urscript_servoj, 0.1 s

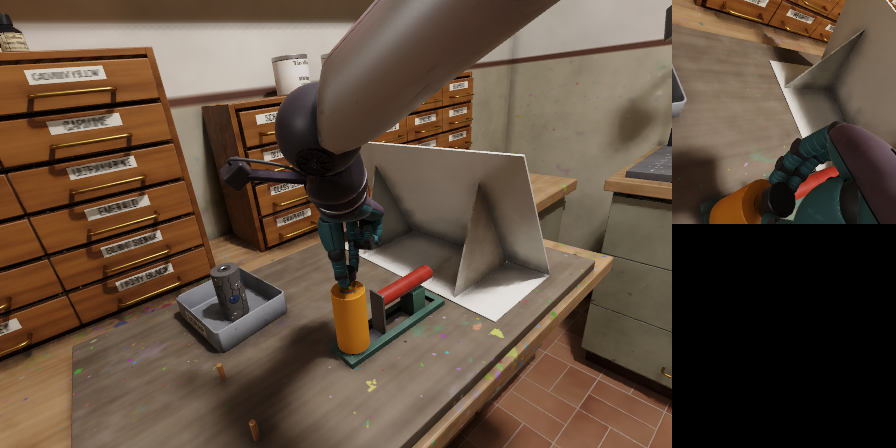R joints -44 13 -27 110 -37 49 88, 495 57 1024, -1 1 -100, 68 -74 -1, 22, tips 15 26 124, 24 64 125, 6 64 125, -10 43 56, -22 42 51. Torso joints 657. Base. Camera 164 295 1266, 76 -53 -38, -61 -79 -11
servoj([-0.7661, 0.2259, -0.4691, 1.9132, -0.6459, 0.8500, 1.5415])
rq_move(196)
set_thumb([0.015, 0.026, 0.124])
set_index([0.024, 0.064, 0.125])
set_middle([0.006, 0.064, 0.125])
set_ring([-0.010, 0.043, 0.056])
set_little([-0.022, 0.042, 0.051])
set_torso([0.657])
set_base([0.000, 0.000, 0.0000])

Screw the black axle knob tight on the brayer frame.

servoj([-0.7897, 0.4418, -0.5224, 1.6555, -0.4267, 1.2849, 1.9606])
rq_move(235)
set_thumb([0.017, 0.043, 0.120])
set_index([0.022, 0.056, 0.123])
set_middle([0.006, 0.056, 0.122])
set_ring([-0.010, 0.043, 0.055])
set_little([-0.021, 0.042, 0.051])
